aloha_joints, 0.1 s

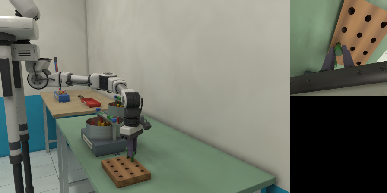R joints 14 88 96 78 91 83 138, 601 -484 890, 0 -1 -100, -77 -64 0, 19. Torso joints 687. Base. Camera 322 -1365 1290, 35 92 -17, 94 -35 1
[0.250, 1.540, 1.672, 1.361, 1.585, 1.455, 2.400, 0.18, 0.687, 0.000, 0.000, 0.000]

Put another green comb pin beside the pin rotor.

[0.245, 1.566, 1.654, 1.372, 1.564, 1.478, 2.397, 0.09, 0.687, 0.000, 0.000, 0.000]
